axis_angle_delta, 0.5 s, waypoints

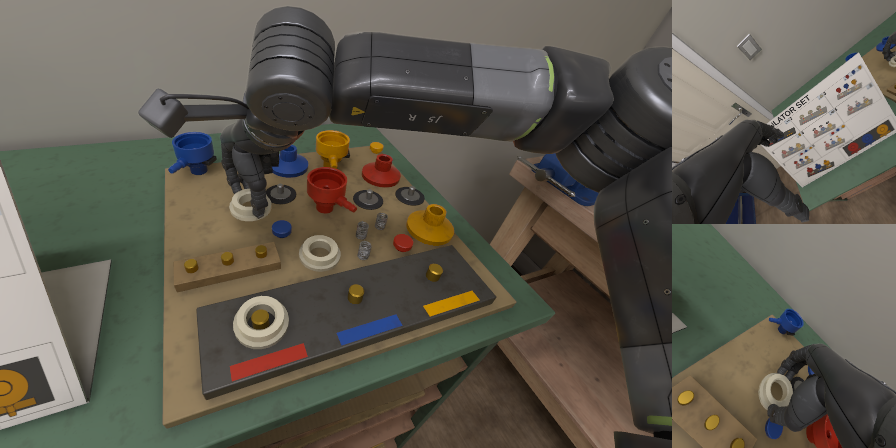R 567 -70 69, 0 0 -100, 98 20 0, 43, tips 15 16 124, 24 74 125, 6 74 125, -10 40 60, -21 40 54. L 329 402 333, 0 0 -100, -100 0 0, 96, tips 15 12 123, 21 -106 124, 4 -106 125, -13 -107 122, -28 -104 102. Base. Head -22 30. Camera 201 -32 351, 66 -32 -67, -36 -93 9

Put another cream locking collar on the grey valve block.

right position: -10.3 -5.1 2.0; rotation: 0.02 0.01 1.00 9.9; gripper: 2.8; thumb: 0.0 1.3 -0.2; index: -0.1 -0.6 -0.1; middle: 0.0 -0.7 -0.2; ring: 0.0 0.1 -0.2; little: 0.0 0.1 -0.2
left position: 0.0 0.0 0.0; rotation: 0.99 -0.05 0.12 0.1
base: 0.0 0.0 0.0
head: 0.2 0.0
